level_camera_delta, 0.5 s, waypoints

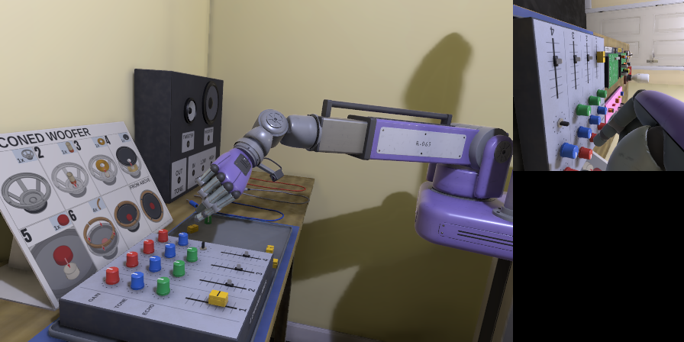R -88 222 608, -71 70 -7, 10 0 -100, 13, tips 15 25 122, 15 71 123, 6 34 82, -9 31 78, -18 32 68. Camera 332, 2 22 98, 100 -7 0

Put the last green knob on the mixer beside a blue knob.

R491541689503469498499t500500500i500500500m500502504r500500500l500500502
